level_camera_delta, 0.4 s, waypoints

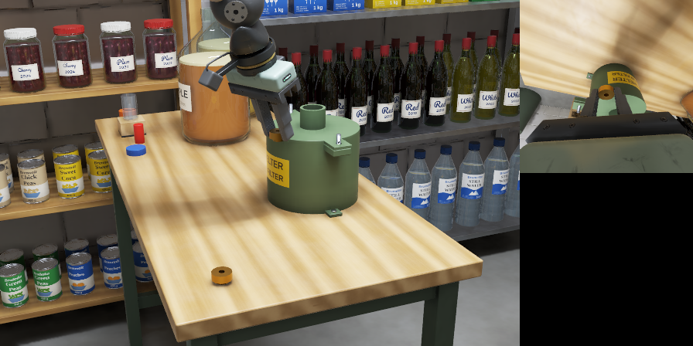R 22 304 1004, 25 93 26, -71 0 70, 29. Camera 462, -1 35 94, 100 2 0

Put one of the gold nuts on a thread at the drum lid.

R565428493500497500490
